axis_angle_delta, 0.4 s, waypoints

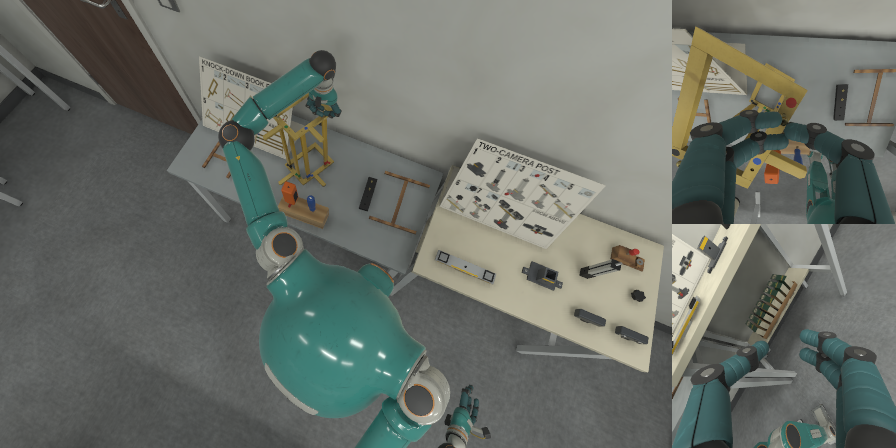R 120 -469 74, 81 -6 -58, -46 -69 -56, 34, tips 0 -26 145, 12 25 146, -12 25 146. L 492 469 364, 8 8 -99, 27 -96 -6, 0, tips 0 9 130, 12 -10 132, -12 -2 128. Base. Camera -40 -12 1295, 26 20 -94, 64 -77 1

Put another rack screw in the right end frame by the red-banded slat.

right gripper: 3.4; thumb: 0.0 0.0 0.0; index: 0.0 0.0 0.0; middle: 0.0 -0.1 0.0
left position: 0.0 0.1 -0.3; thumb: 0.0 -0.6 -0.4; index: 0.0 1.0 -0.6; middle: 0.0 0.0 0.0
base: 0.0 0.0 0.0
